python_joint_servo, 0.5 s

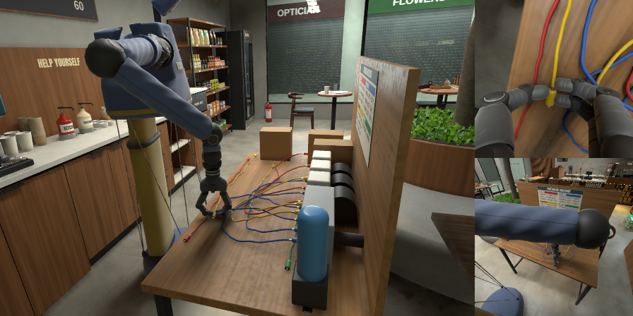R joints 40 90 -84 111 -49 -18 102, 379 -686 7, -1 -6 -100, 100 6 -2, 6, tips 0 -19 159, 15 10 161, -15 11 161. Torso joints 913. Base. Camera 543 -1743 637, -5 94 -34, 100 4 -5
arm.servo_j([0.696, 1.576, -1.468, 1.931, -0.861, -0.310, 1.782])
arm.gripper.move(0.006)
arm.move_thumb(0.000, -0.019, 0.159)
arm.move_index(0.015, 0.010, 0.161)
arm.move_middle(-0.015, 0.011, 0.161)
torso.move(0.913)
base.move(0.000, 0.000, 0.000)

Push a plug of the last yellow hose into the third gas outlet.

arm.servo_j([0.691, 1.571, -1.471, 1.925, -0.851, -0.313, 1.779])
arm.gripper.move(0.000)
arm.move_thumb(0.000, -0.011, 0.155)
arm.move_index(0.015, 0.005, 0.157)
arm.move_middle(-0.015, 0.005, 0.157)
